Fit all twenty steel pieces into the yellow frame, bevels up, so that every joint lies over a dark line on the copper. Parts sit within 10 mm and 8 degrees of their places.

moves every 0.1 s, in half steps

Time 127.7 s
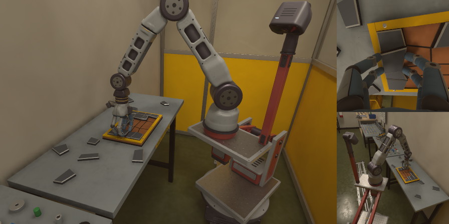C525 R448626459498600490537510592049t519468646i518533646m482529646r482471645e506488463

R500504500
hold
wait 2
R500500500t500508498i500489498m500493499r500506499
Rt500499500i500499500m500499500r500501500
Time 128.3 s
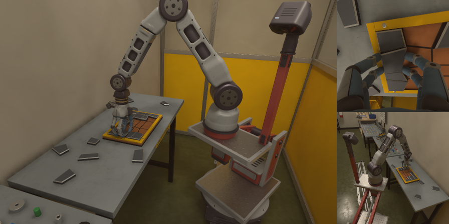C525 R448626459498600490537510592049t519468646i518533646m482529646r482471646e505488463

Ri500501500m500501500r500499500
hold
Rt500499500i500501500m500501500r500499500
Ri500502500m500502500r500498500
Rt500496500i500504500m500504500r500496500
Ri500503500m500506500r500495500
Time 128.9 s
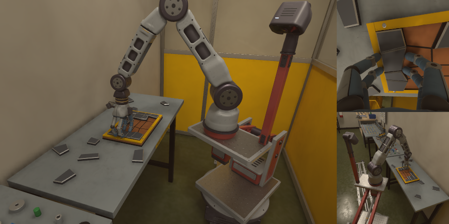C525 R448626459498600490537510592054t519465647i518536646m482531646r482468646e505488463

Rr500495500
Ri500500501m500504501r500496501
hold
hold
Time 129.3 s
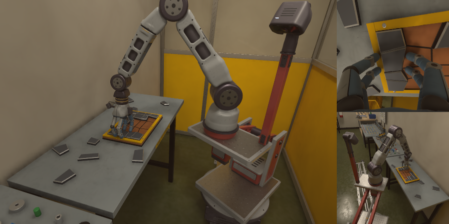C525 R448626459498600490537510592058t519463646i518537647m482537647r482463646e505488463

R500492500
R499482498500498500500t500502500i500498500m500498500r500502500
R497472492500494500500i500496500m500497500r500503500
R489468481502488499500t500507499i500489498m500490498r500510498
